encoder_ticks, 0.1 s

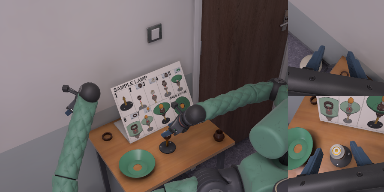R joints 87 4 -81 121 -127 80 65, 512 332 123, 41 54 -73, 80 -60 0, 63. L joints -27 80 60 119 -124 101 -118, 562 755 285, 49 51 -71, 79 -61 10, 51. Torso joints 473. Camera -622 494 1220, 79 -5 -61, -11 -99 -7
3038,2091,1126,3427,601,2958,2784,63,1745,2962,2734,3399,637,3196,704,51,473

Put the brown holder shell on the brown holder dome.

3064,2105,1139,3439,650,2967,2734,63,1746,2962,2734,3400,637,3196,704,51,473
